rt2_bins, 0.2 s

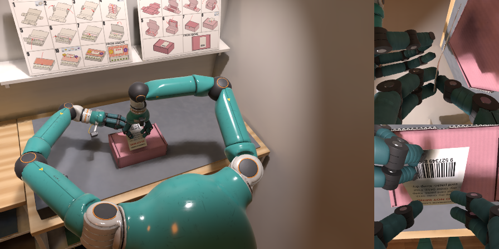R 476 0 162, 8 -1 -100, 0 -100 1, 34, tips 0 -26 145, 12 25 147, -12 25 146. L 535 28 167, -42 -88 -22, 43 3 -90, 0, tips 0 6 145, 12 -6 146, -12 -7 146. Base. Camera -293 276 1024, 60 -40 -69, -44 -89 13

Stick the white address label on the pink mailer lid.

0 128 128 128 128 128 128 186 128 128 128 128 128 128 128 128 128 128 128 122 128 128 128 255 128 128 128 128 128 128 128 128 128 128 128 128
